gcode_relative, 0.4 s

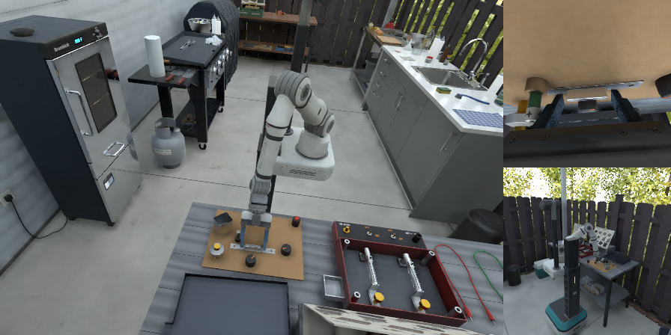R -163 -531 879, 2 -70 -71, 100 2 0, 73. Base. Camera -154 -1118 1726, -5 77 -63, 99 12 7

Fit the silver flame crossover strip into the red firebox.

G91 G1 X-0.1 Y-1.0 Z-3.6 A0.0 B0.0 C0.0 S33.5
